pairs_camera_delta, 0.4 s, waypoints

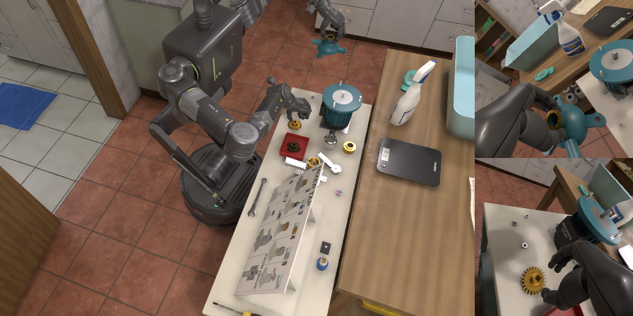R 248 -170 1456, 4 57 82, 92 -34 19, 35, tips 15 21 124, 23 72 125, 6 72 126, -10 40 66, -22 40 59. L 384 -493 1441, 4 57 82, -94 -27 23, 26, tips 16 -24 124, 23 -65 126, 6 -66 126, -10 -43 56, -22 -42 51. Base. Camera 1976, -4 -57 -82

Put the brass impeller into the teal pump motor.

R: position x=-1 y=+10 z=+35 rotation rx=+0.1 ry=+0.1 rz=+0.0 grip=+1 thumb thumb_x=+0 thumb_y=+0 thumb_z=+0 middle middle_x=+0 middle_y=+0 middle_z=+0 ring ring_x=+0 ring_y=+0 ring_z=+0 little little_x=+0 little_y=+0 little_z=+0 | L: position x=+0 y=-2 z=-1 rotation rx=+0.0 ry=-0.1 rz=+0.0 grip=-14 thumb thumb_x=+1 thumb_y=-22 thumb_z=-7 index index_x=-2 index_y=+12 index_z=-4 middle middle_x=+0 middle_y=+9 middle_z=-3 ring ring_x=+0 ring_y=+0 ring_z=-1 little little_x=+1 little_y=+0 little_z=+0 | base forward=+0 left=+0 turn_left=+0.0
